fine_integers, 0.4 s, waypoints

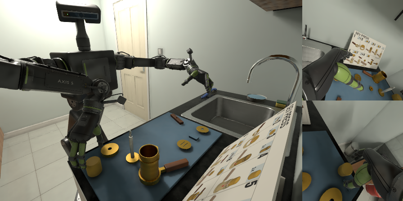R 376 -286 87, -1 0 -100, 26 -97 0, 81, tips 14 -1 124, 24 94 125, 6 94 125, -10 40 66, -22 39 60. L 582 169 235, -7 -90 -43, -100 7 0, 96, tips 15 12 123, 21 -106 124, 4 -106 125, -13 -107 122, -28 -104 102. Base. Camera 743 -488 420, -49 79 -37, 85 52 -3
37586,-28643,8687,-31135,-4077,81,8060,1444,-120,12389,2395,9439,12500,641,9439,12515,-981,4049,6580,-2151,3934,5957,58244,16912,23460,14580,-15747,9274,9600,1505,1200,12308,2110,-10567,12423,397,-10620,12530,-1254,-10691,12154,-2814,-10438,10221,0,0,0

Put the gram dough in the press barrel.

37635,-28852,7530,-31128,-4078,73,6782,1544,580,12389,2395,8739,12500,641,8939,12515,-984,4050,6500,-2130,3944,5961,58245,16918,23472,14576,-15734,9277,9600,1500,1194,12310,2112,-10562,12425,396,-10616,12531,-1257,-10692,12153,-2817,-10435,10223,5,-12,-2
